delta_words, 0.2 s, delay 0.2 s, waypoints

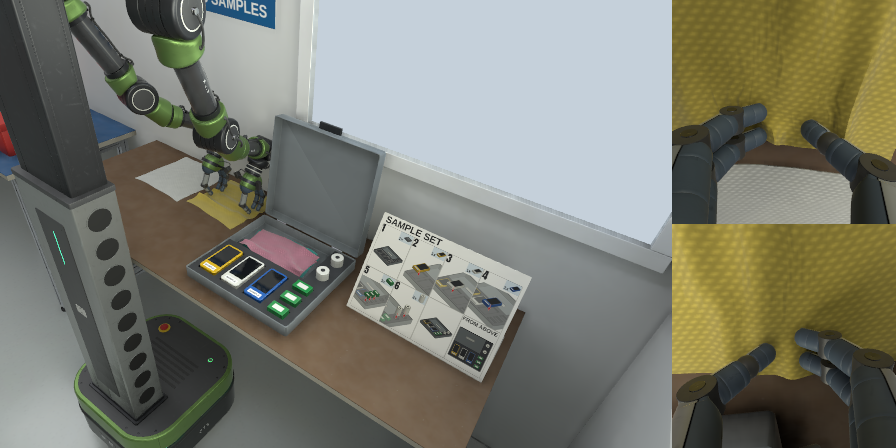R -228 964 1381, 1 100 2, 58 -2 81, 18, tips 0 -16 145, 12 18 146, -12 20 147. L -386 964 1493, 1 100 1, -58 1 -81, 29, tips 0 23 145, 12 -23 147, -12 -22 147. Base. Camera 982, 5 59 81, 100 -9 0

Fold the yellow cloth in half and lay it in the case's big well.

R up 15 near 2 tipaway 0 open 13t500491500i500505500m500503500 L up 15 tipaway 0 open 6t500503500i500498500m500497500 B500501500
